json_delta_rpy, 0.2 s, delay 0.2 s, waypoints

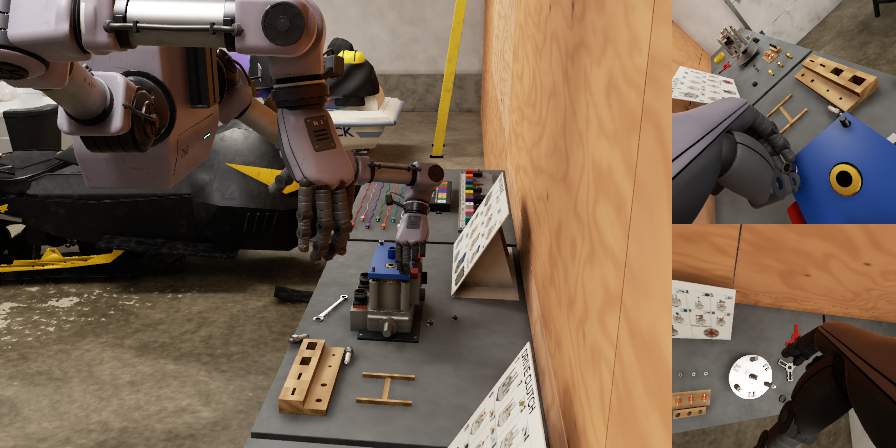R 377 -456 1452, -40 23 -89, 71 -54 -46, 96, tips 15 -12 123, 26 105 124, 5 106 125, -16 106 122, -40 102 103. L 433 498 990, 0 0 -100, 14 99 0, 10, tips 16 -34 124, 22 -60 125, 5 -58 125, -12 -42 56, -28 -40 51. Base. Camera 558 -1317 1753, -15 93 -33, 99 16 -2

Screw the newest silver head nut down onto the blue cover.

{"right": {"position": {"x": -0.5, "y": 0.2, "z": -0.5}, "rotation": {"roll": 0.5, "pitch": 0.3, "yaw": -0.1}, "thumb": {"thumb_x": -0.1, "thumb_y": 0.1, "thumb_z": 0.0}}, "left": {"position": {"x": -1.0, "y": -0.1, "z": -1.0}, "rotation": {"roll": 0.0, "pitch": 0.0, "yaw": 19.5}, "grip": 0.13, "thumb": {"thumb_x": 0.1, "thumb_y": 1.6, "thumb_z": 0.1}, "index": {"index_x": 0.0, "index_y": -2.0, "index_z": 1.0}, "middle": {"middle_x": 0.0, "middle_y": -1.5, "middle_z": -0.4}, "ring": {"ring_x": 0.2, "ring_y": 0.3, "ring_z": -0.1}, "little": {"little_x": 0.4, "little_y": 0.8, "little_z": 0.8}}}
